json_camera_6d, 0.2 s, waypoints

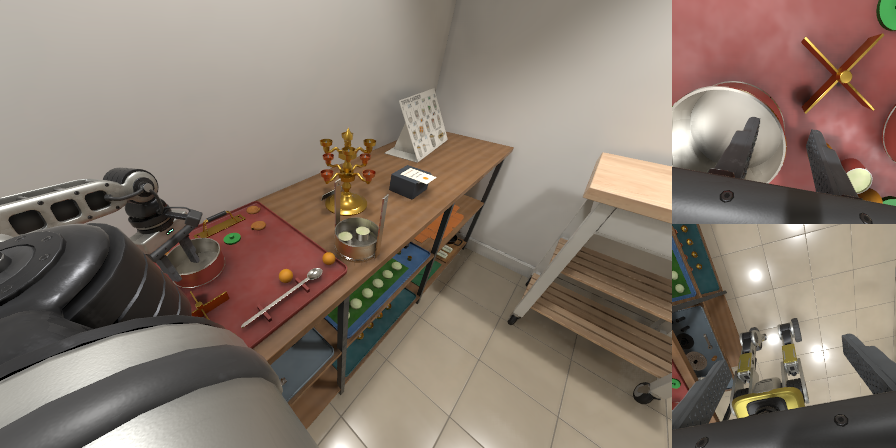R 348 26 61, 0 79 62, 71 43 -56, 110. L -348 98 560, 9 80 59, -26 59 -76, 47. Base. Head 45 38. Camera 1311, 0 -79 -62
{"right": {"position": [0.348, 0.026, 0.061], "rotation": [0.706, -0.435, 0.559, 0.708, 0.435, -0.556], "gripper": 0.110}, "left": {"position": [-0.348, 0.098, 0.560], "rotation": [0.961, 0.089, -0.263, -0.264, 0.592, -0.762], "gripper": 0.047}, "base": [0.000, 0.000, 0.000], "head": [0.784, 0.663]}

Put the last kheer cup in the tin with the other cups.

{"right": {"position": [0.348, 0.027, 0.060], "rotation": [0.706, -0.437, 0.558, 0.708, 0.435, -0.556], "gripper": 0.110}, "left": {"position": [-0.348, 0.098, 0.560], "rotation": [0.964, 0.087, -0.251, -0.253, 0.593, -0.764], "gripper": 0.047}, "base": [-0.054, 0.000, 0.000], "head": [0.768, 0.664]}
